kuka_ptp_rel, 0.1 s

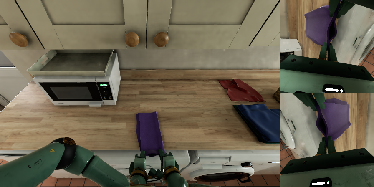R joints 14 36 -86 107 -21 -75 31, 301 -107 927, 80 16 -58, 59 1 81, 7. L joints 43 7 -123 95 16 -108 68, 295 -12 930, 80 -14 -58, -59 -1 -81, 6. Torso joints 544. Base. Head 0 46. Camera 99 0 1583, 70 0 -72, 0 -100 0

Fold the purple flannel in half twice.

R: PTP_REL {A1 1.17, A2 0.87, A3 1.38, A4 2.70, A5 5.25, A6 -0.85, A7 -2.84}
R: GRIP(7.1)
L: PTP_REL {A1 1.88, A2 1.12, A3 1.64, A4 2.70, A5 2.63, A6 0.82, A7 -2.03}
L: GRIP(6.5)
